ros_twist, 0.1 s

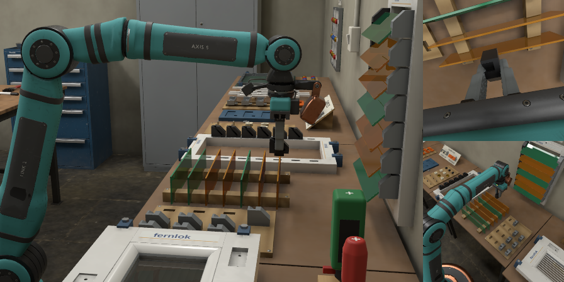R 751 -110 134, 0 0 -100, 30 95 -1, 21. Base. Camera 393 -1343 483, 14 96 -26, 99 -15 -1

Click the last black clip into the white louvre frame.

twist: {linear: {x: 0.117, y: 0.213, z: -0.006}, angular: {x: 0.00, y: 0.00, z: 0.00}}
gripper: {position: 0.000}
cmd_vel: {linear: {x: 0.000, y: 0.000}, angular: {z: 0.00}}
